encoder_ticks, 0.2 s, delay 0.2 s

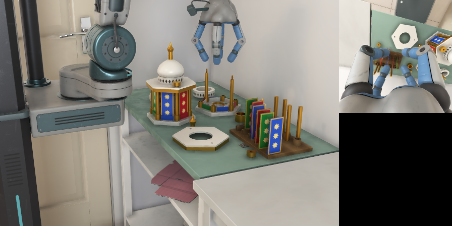R joints 74 -75 -1 109 1 72 -58, 418 -158 1038, -1 -1 -100, 53 85 -1, 51, tips 0 -34 157, 36 0 158, 0 35 158, -36 0 158. Torso joints 582. Base. Camera -173 -1286 1304, 34 88 -33, 93 -37 -1
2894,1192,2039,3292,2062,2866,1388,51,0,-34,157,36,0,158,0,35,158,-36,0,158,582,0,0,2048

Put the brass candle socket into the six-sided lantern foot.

2753,1240,2157,3201,2053,2835,1636,50,0,-34,158,35,0,158,0,34,158,-34,0,158,582,0,0,2048
